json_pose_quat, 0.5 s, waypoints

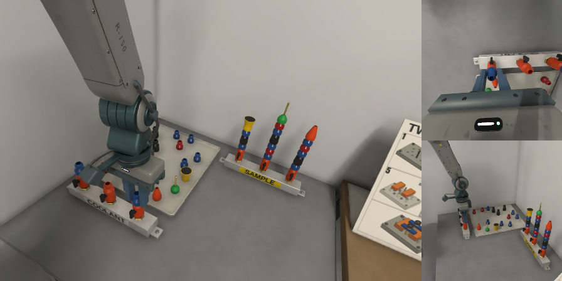R 410 36 920, 0 -1 -100, 13 99 -1, 24. Base. Camera 133 -151 1335, 79 14 -60, 27 -95 14
{"arm": {"position": [0.410, 0.036, 0.920], "rotation": [0.001, 0.063, 0.998, -0.003], "gripper": 0.024}, "base": [0.000, 0.000, 0.000]}

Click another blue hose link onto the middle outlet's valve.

{"arm": {"position": [0.411, 0.036, 0.930], "gripper": 0.038}}
